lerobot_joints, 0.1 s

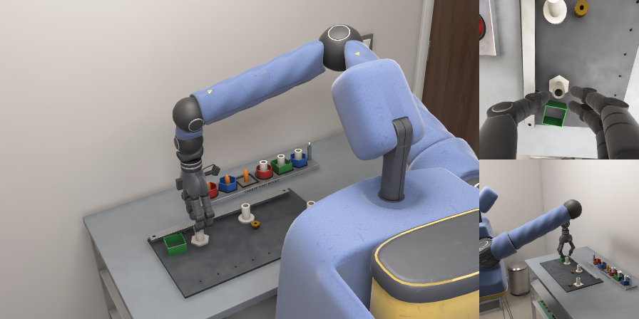R joints 112 2 -108 97 -70 19 -2, 682 189 893, 0 1 -100, -99 -13 0, 35, tips 0 -29 177, 15 28 178, -15 28 178. Torso joints 562. Base. Camera -562 487 1822, 82 -29 -50, -36 -93 -6
{"j1.pos": 112.2, "j2.pos": 2.3, "j3.pos": -107.7, "j4.pos": 97.4, "j5.pos": -70.2, "j6.pos": 19.4, "j7.pos": -2.2, "grip.pos": 23, "thumb_x.pos": 0.0, "thumb_y.pos": -29.4, "thumb_z.pos": 176.5, "index_x.pos": 15.2, "index_y.pos": 27.7, "index_z.pos": 177.8, "middle_x.pos": -15.2, "middle_y.pos": 27.5, "middle_z.pos": 177.6, "t1.pos": 561.9, "forward.pos": 0.0, "left.pos": 0.0, "turn_left.pos": 0.0}

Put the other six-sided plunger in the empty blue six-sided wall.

{"j1.pos": 111.2, "j2.pos": 2.2, "j3.pos": -108.3, "j4.pos": 97.2, "j5.pos": -69.8, "j6.pos": 18.4, "j7.pos": -2.4, "grip.pos": 20, "thumb_x.pos": 0.0, "thumb_y.pos": -25.4, "thumb_z.pos": 176.5, "index_x.pos": 15.2, "index_y.pos": 23.7, "index_z.pos": 177.8, "middle_x.pos": -15.2, "middle_y.pos": 24.5, "middle_z.pos": 177.6, "t1.pos": 561.9, "forward.pos": 0.0, "left.pos": 0.0, "turn_left.pos": 0.0}
